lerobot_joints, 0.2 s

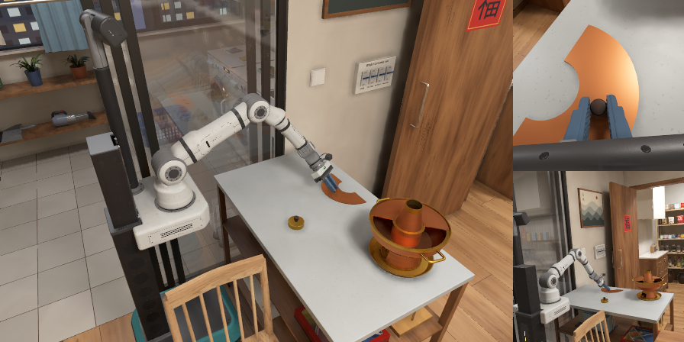R joints 0 62 80 -74 40 -58, 766 -132 25, 34 -61 -72, -87 -48 0, 19. Torso joints 578. Base. Camera -158 -1188 1059, 37 74 -56, 89 -46 -2
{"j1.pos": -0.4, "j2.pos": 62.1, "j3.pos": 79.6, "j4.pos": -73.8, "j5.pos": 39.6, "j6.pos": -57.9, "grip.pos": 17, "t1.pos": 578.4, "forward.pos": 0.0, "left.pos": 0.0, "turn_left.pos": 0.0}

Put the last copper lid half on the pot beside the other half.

{"j1.pos": -0.3, "j2.pos": 62.0, "j3.pos": 79.8, "j4.pos": -73.8, "j5.pos": 39.6, "j6.pos": -57.9, "grip.pos": 0, "t1.pos": 578.4, "forward.pos": -0.2, "left.pos": 0.0, "turn_left.pos": 0.0}
